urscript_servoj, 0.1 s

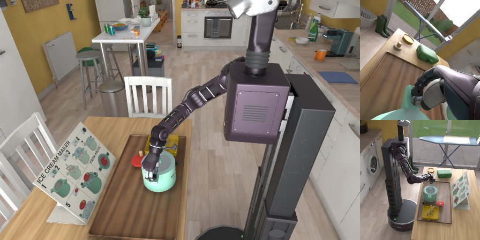R joints 39 36 -76 95 60 -41 -19, 413 -27 154, 0 0 -100, 32 95 0, 20, tips 12 23 104, 20 55 105, 5 56 105, -8 34 50, -18 33 45. Torso joints 853. Base. Camera 164 676 956, 14 -82 -56, -99 -16 -2
servoj([0.6867, 0.6321, -1.3247, 1.6495, 1.0498, -0.7085, -0.3362])
rq_move(191)
set_thumb([0.012, 0.023, 0.104])
set_index([0.020, 0.055, 0.105])
set_middle([0.005, 0.056, 0.105])
set_ring([-0.008, 0.034, 0.050])
set_little([-0.018, 0.033, 0.045])
set_torso([0.853])
set_base([0.000, 0.000, 0.0000])

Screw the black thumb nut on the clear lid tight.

servoj([0.4049, 0.5650, -1.0497, 1.7992, 0.4205, -0.9072, 0.3367])
rq_move(238)
set_thumb([0.014, 0.037, 0.100])
set_index([0.019, 0.048, 0.103])
set_middle([0.005, 0.047, 0.102])
set_ring([-0.008, 0.034, 0.049])
set_little([-0.018, 0.034, 0.044])
